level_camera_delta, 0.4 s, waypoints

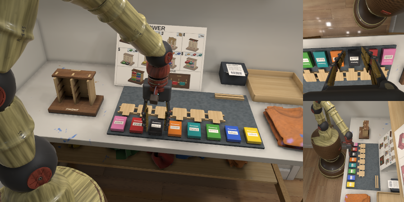R 31 599 698, 0 100 0, -99 0 11, 58. Base. Camera 662, 1 58 82, 100 -3 0

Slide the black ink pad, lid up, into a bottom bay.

R499527500501500500500
